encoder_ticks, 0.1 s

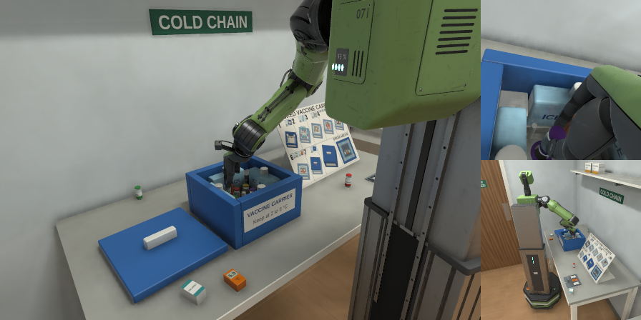R joints -47 54 128 -90 139, 212 -435 117, 19 -5 -98, -13 -99 2, 8, tips 15 30 125, 16 60 126, 6 45 63, -10 43 55. Torso joints 833. Base. Camera 428 387 548, -28 -88 -39, -95 32 -4
1512,2659,3508,1020,3628,8,15,30,125,16,60,126,6,45,63,-10,43,55,833,0,0,2048

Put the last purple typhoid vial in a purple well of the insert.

1499,2664,3483,1079,3632,0,16,42,121,18,50,123,6,45,63,-10,43,55,833,0,0,2048
